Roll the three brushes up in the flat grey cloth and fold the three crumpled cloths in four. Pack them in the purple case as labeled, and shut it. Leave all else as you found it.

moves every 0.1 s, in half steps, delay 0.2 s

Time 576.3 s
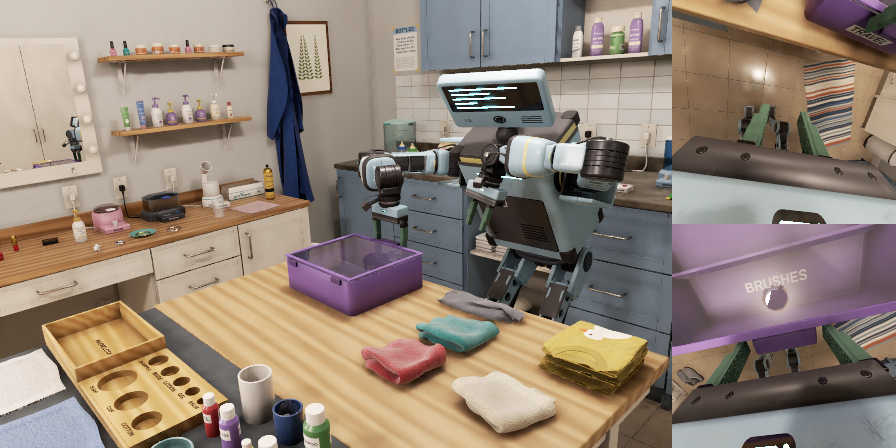C516 R538633642499600501437498577102e531582718 L600620631472596503440480578040e662564567

L498500499499500502497
L491504498495500504500
L484510498488498509495
L475516496480496513500
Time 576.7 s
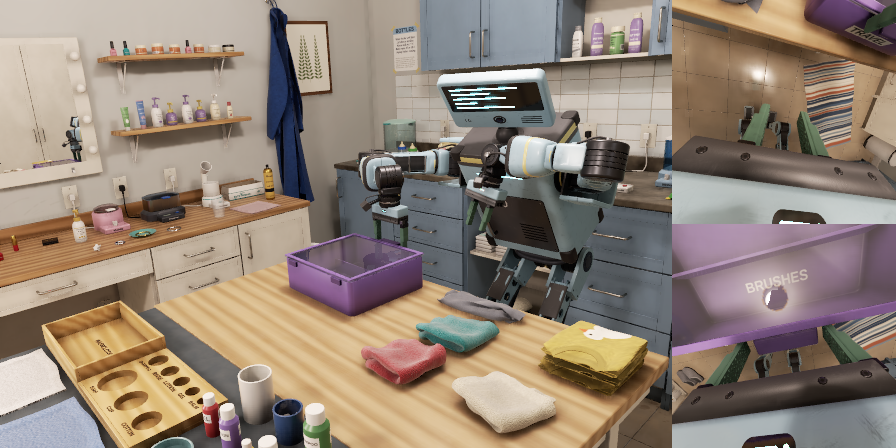C516 R538633642499600501437498577102e531582718 L600620630471596503440480578037e662564567

R499500502500500500497 L466520494475496516496
L462520493473496519500
L462520493474496520497
R500502500 L464520495474498520500
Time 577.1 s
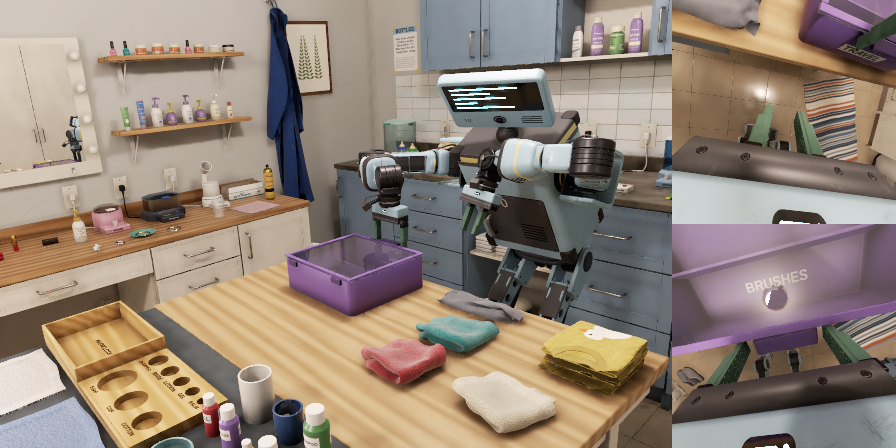C516 R538633642499600501437498577099e531582718 L594624629462592487440486579030e656563571

L464520495473496519496e447494535
R498502499498502499500 L462518496473496519500e444494543
L463518499473496519496
R499500502 L463520502474496520500
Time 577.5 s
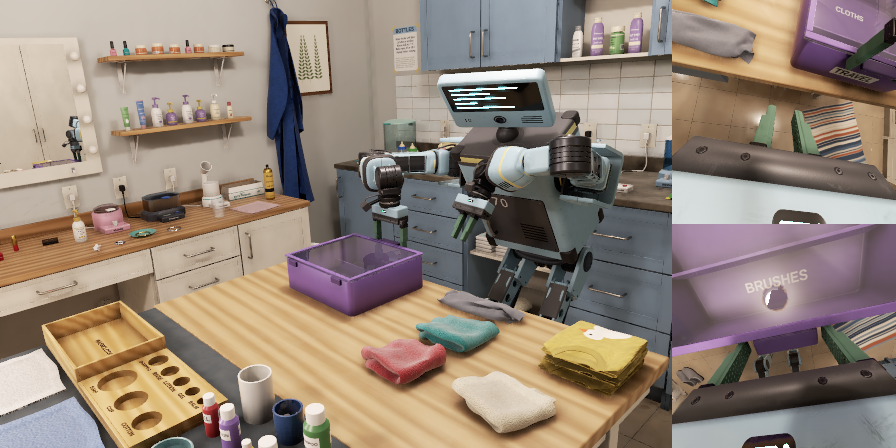C516 R538633642499600501437498578099e531582718 L586628628450581468439494579023e646562577

R500500500500500500497 L459522507474498520496
R500500500500500500497 L456522511477498523500
L454524517479500524495e443526554
R499502502 L454524523480500525500e445524558
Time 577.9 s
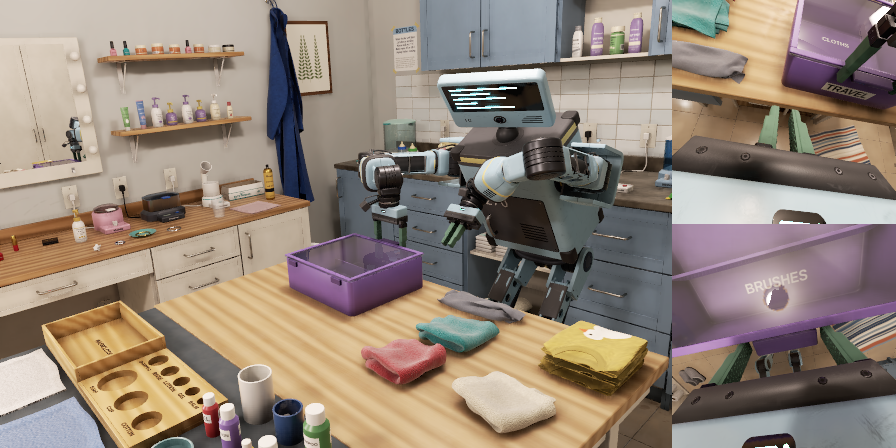C516 R538633642499600501437499578096e530582719 L577633629440564453438500579015e633564587

L454524527480500525500e445534564
L452526529480500525500e449540566
L455526526482500524500e456542560
L472514516489500514500e481554518
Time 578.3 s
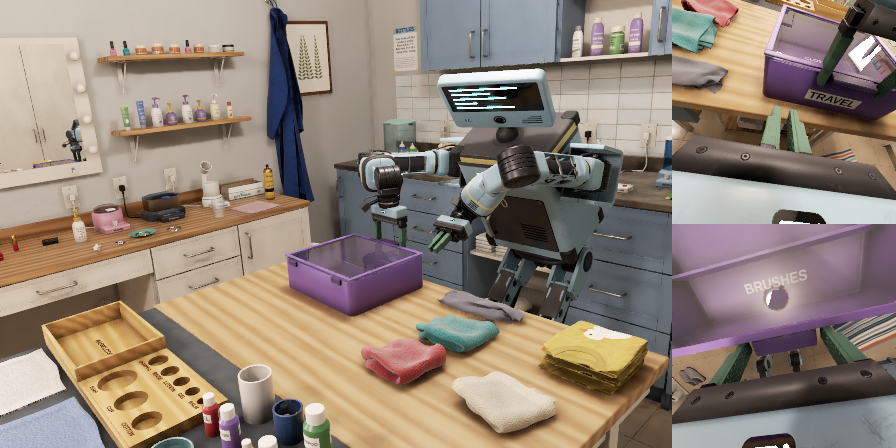C516 R538634642499600501437499578096e530582719 L567638634430544444438500578010e621570599

L492506507496500505503e503566477
Le515572461
L500498497500500500496e521580460
Le522582469
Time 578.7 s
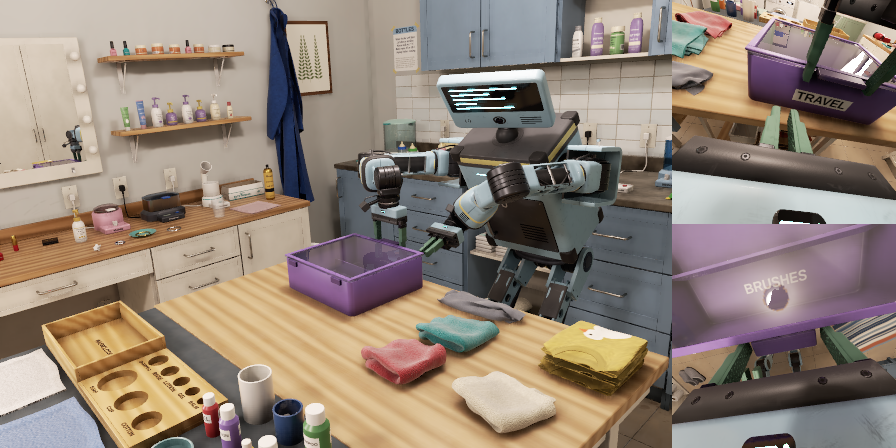C516 R538633642499600501437499578096e530583719 L562641637426534442438500578013e616582604

Le522576474
Le523576483
R500500500 Le525578487
Le527576491
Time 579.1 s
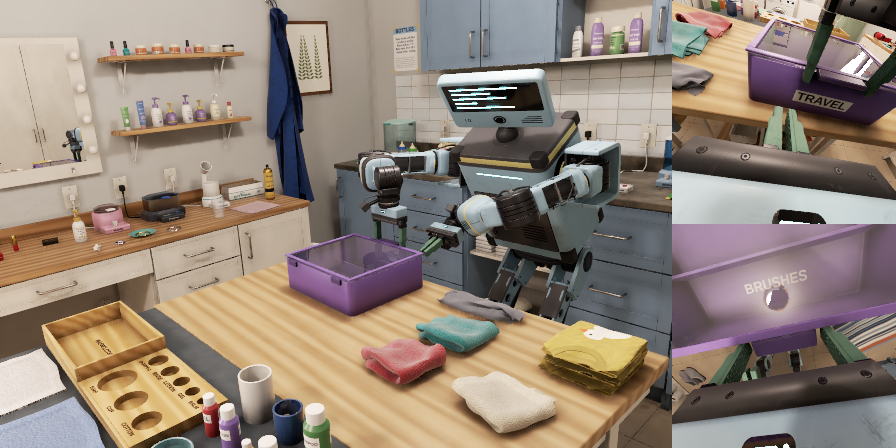C516 R538634642499600501437499578096e530582719 L562641637427535442438500578006e621598597

L500500500e530576498
Le530574503
L500500500500500503500e531574509
L500500497e531572512
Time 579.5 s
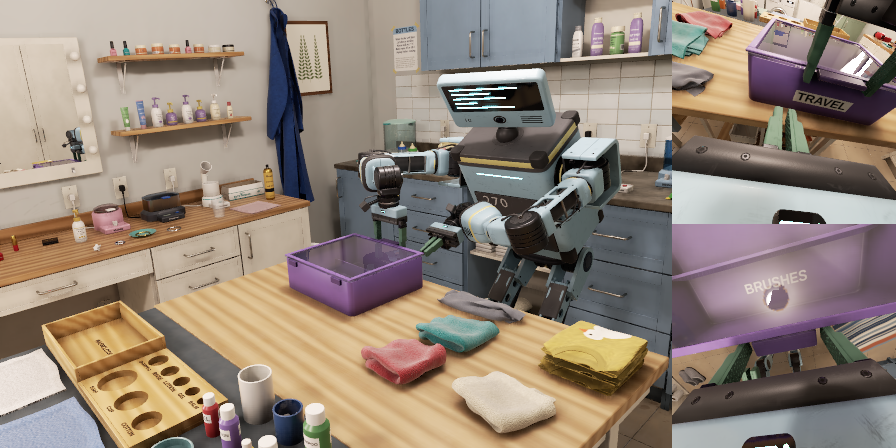C516 R537634642499600501437499578096e530582719 L562641637426535442438500579006e628619596

Le532570517
Le533570526
Le534568531
Le536566535
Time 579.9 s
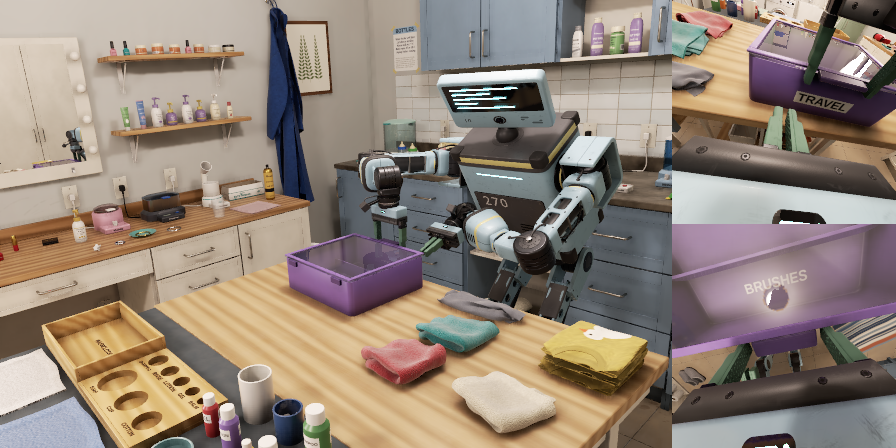C516 R538634642499600501437499578096e530583719 L562641637426534442438500578006e633631598

Le537564541
Le537560547
L500500500e538558552
Le537554557
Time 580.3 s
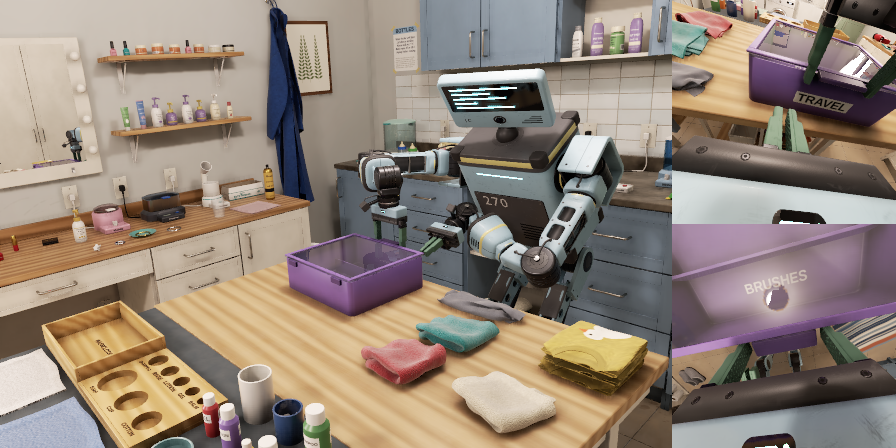C516 R538634642499600501437499578096e530582719 L562641637426535442438500579006e641645606

L501500498e538550562
L501498498499498502500e537546567
L500500500499498502494e536540571
L484510508493500509500e525524550
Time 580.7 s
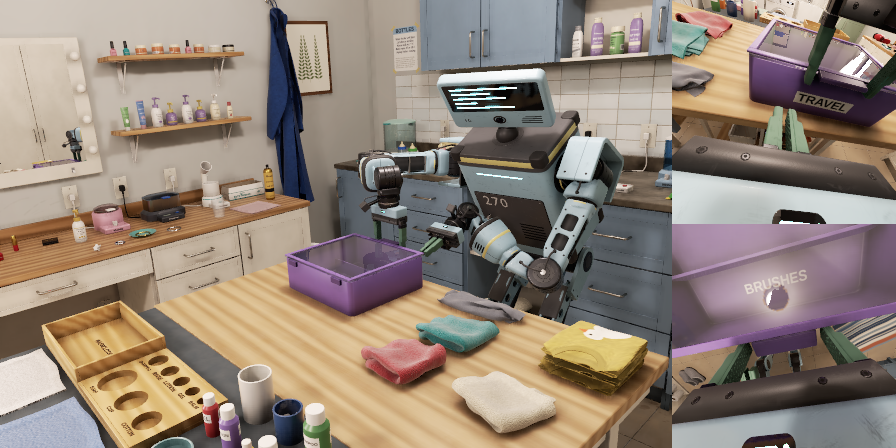C516 R537634642499600501437499578096e530582719 L562641637426535442438500579006e649657618

R500500500498500499497 L464518520485500519500
L450524525480500523500
R497502500 L446526524483500522500
L447524520485500519500
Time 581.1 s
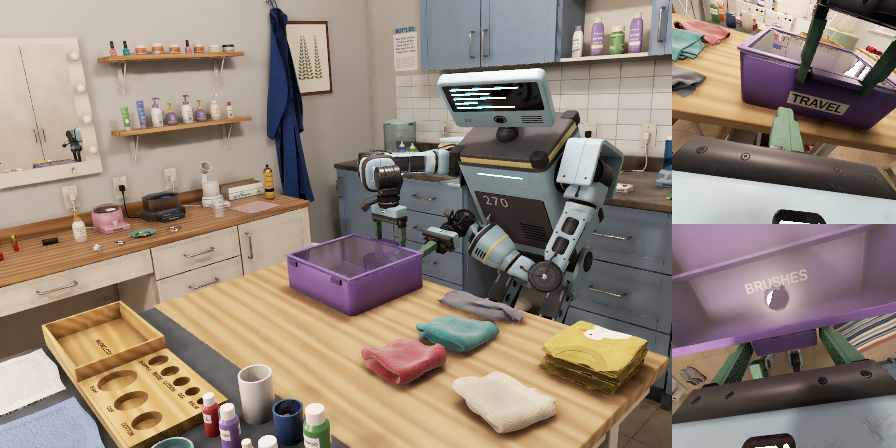C516 R538634642500600500437500578093e530582719 L557644640424524440438500578000e654662628

L447524517487502517500
R500500500500502500500 L446522511489502514500
L446522504491500511500e464480507
L454516495494500508500
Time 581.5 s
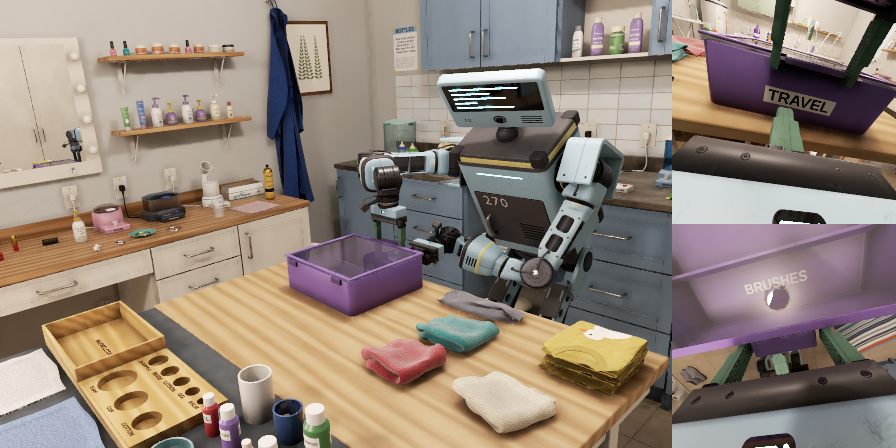C516 R537634642500600500438500578093e530583719 L546649644422506438438500578000e650660631

L468510486
R500500500 L484504488
hold
L498500499
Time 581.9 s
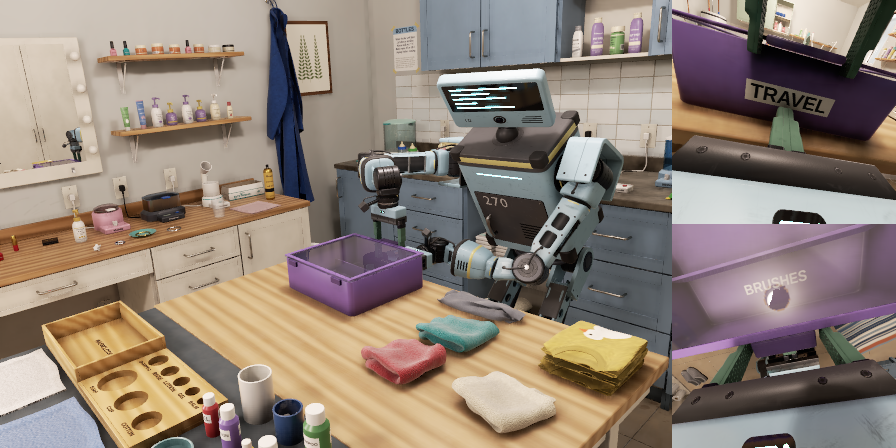C516 R537634642500600500438500579093e530583719 L537652642422500438438500578000e644657632

hold
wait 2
R500500500500500500460
R500500500500500500460
R500500500500500500460
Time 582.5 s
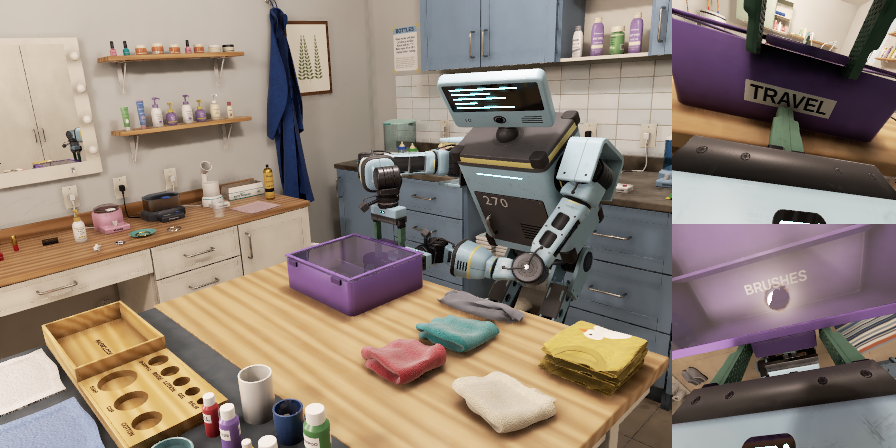C516 R537634642500600500438500579093e530583719 L537652642422500438438500578000e643657632

R500500500500500500460
R500500500500500500490
R500500500500500500490
R500500500500500500490
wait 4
L498500499
L495500496
L494500495
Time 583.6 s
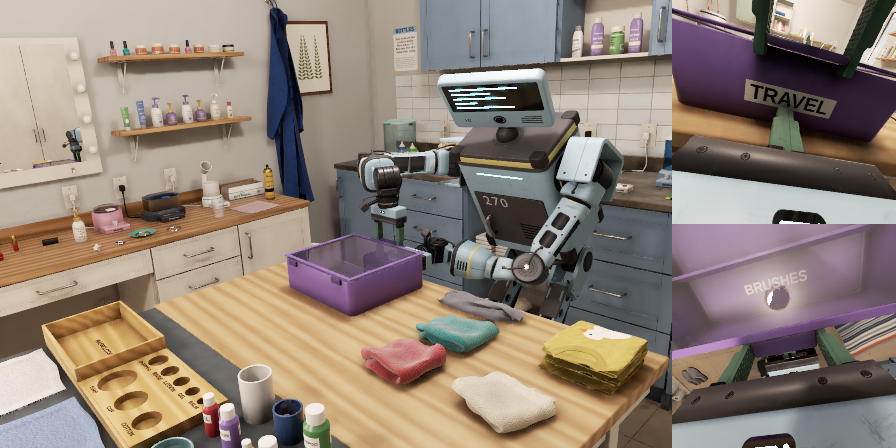C516 R537634642500600500438500579080e530583719 L537652642422500438438500578000e643657632

L495500496
L495500496
L494500495
L492500494
L489500491
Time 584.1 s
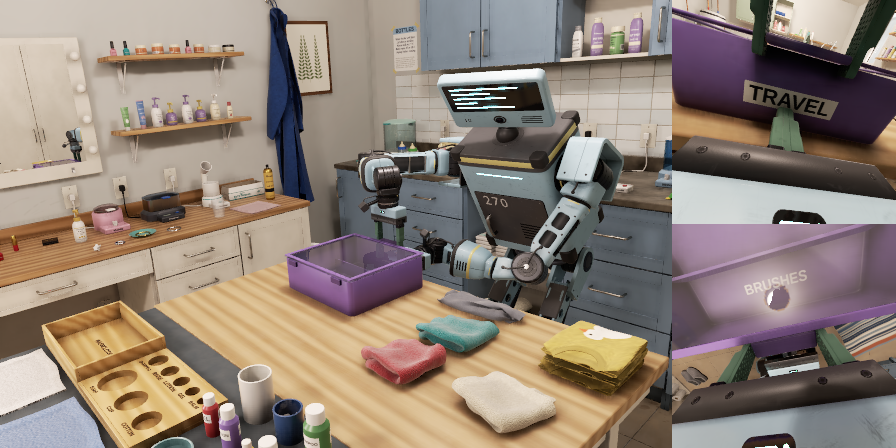C516 R537634642500600500438500579080e530583719 L536652641422500438438500578000e643656632

R502500501 L487500490
L487500490
L490500490
hold
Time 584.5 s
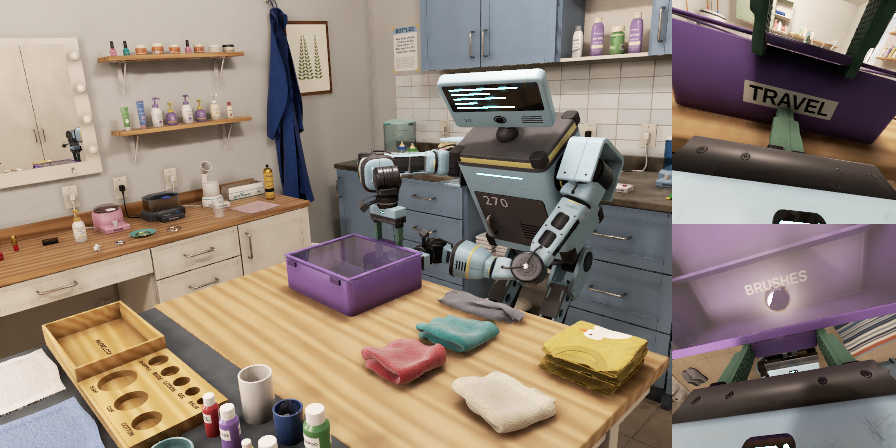C516 R536634642499600500438500579080e530583719 L535652641422500438438500578000e642656632

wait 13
R506498502
R506496502
R506494502 L490502490
R508492503
hold
R508490503
R508488503 L490504490
hold
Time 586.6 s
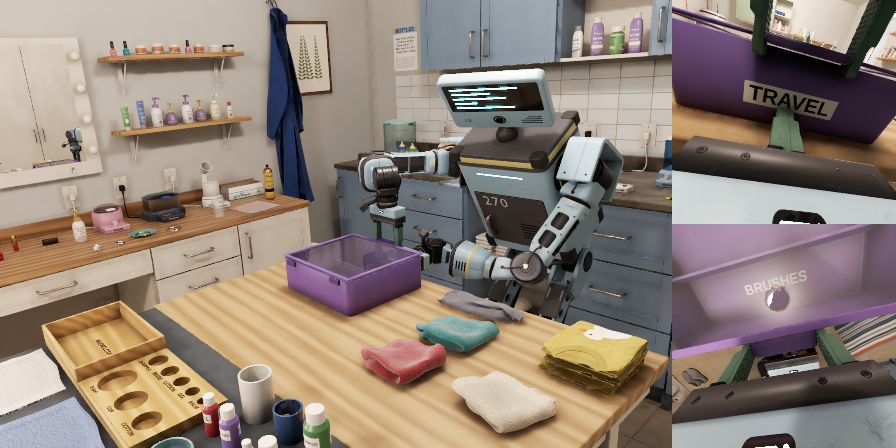C516 R536634642499600500438500579080e530583719 L535652641421500438438500579000e642656632

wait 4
R510486503
R510484503
R510482503
L493506489
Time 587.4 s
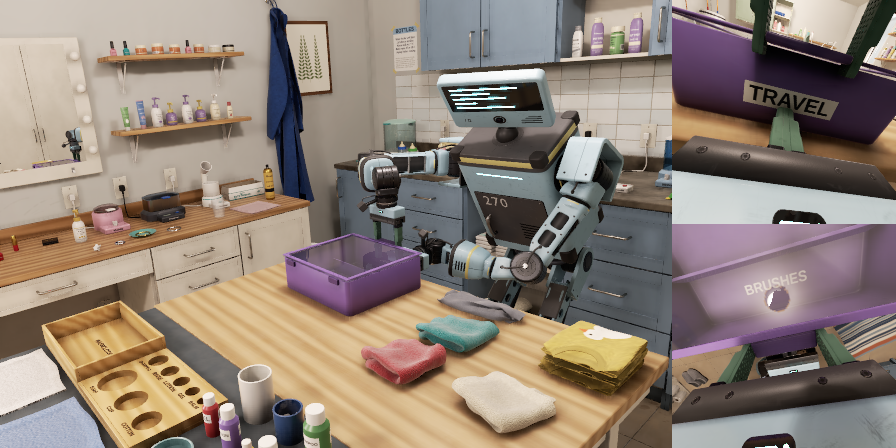C516 R536634642499600500438500579080e530582719 L534652641421500438438500579000e642656632

hold
R509498502
hold
hold
